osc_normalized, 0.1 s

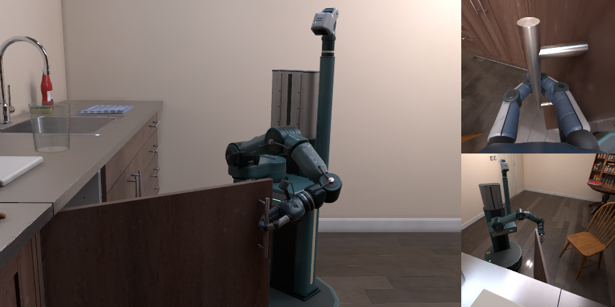R 496 318 760, 85 -37 -38, -39 -92 1, 0, tips 0 3 119, 10 -10 118, -10 -3 121. Camera 1403 1039 1206, -72 -66 -21, -68 73 1

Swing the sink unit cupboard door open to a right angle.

[0.040, 0.089, -0.001, -0.007, -0.013, 0.033, 1.00, 0.000, -0.070, 0.016, 0.000, 0.094, 0.023, 0.000, 0.063, 0.015]
